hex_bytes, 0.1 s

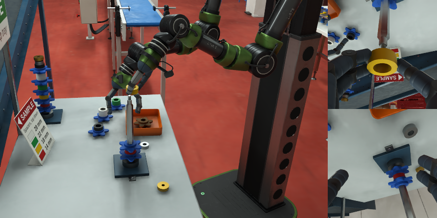R -138 676 1278, 6 82 -57, 99 -13 -8, 94, tips 0 -56 145, 12 55 147, -12 55 147. L -85 493 1090, -46 87 17, -34 0 -94, 30, tips 0 25 145, 12 -22 146, -12 -23 145. Base. Camera 809, 1 46 89, 100 -3 0

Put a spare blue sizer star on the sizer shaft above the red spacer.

8EF7A376F8307F584541B8008008008008008008008008007F5805802800800800E17800800800800800800800800800800800800
